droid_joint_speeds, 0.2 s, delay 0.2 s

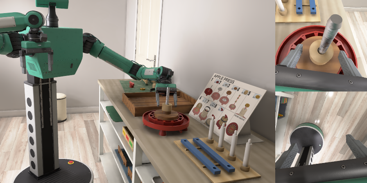R joints 119 67 -101 120 -72 98 -127, 463 -329 321, 0 0 -100, 0 -100 0, 110. L joints 54 36 -46 77 -105 56 -24, 792 209 127, 52 -54 -66, -73 -69 0, 82. Torso joints 689. Base. Camera 1496 -883 530, -62 74 -26, 76 65 5

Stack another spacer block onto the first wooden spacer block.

[0.00, 0.00, 0.00, -0.01, 0.00, 0.00, 0.00, 0.00, -0.31, 0.57, 0.12, 0.71, -0.41, -0.15, 0.93, 0.26, 0.000, 0.000, 0.000, 0.00]
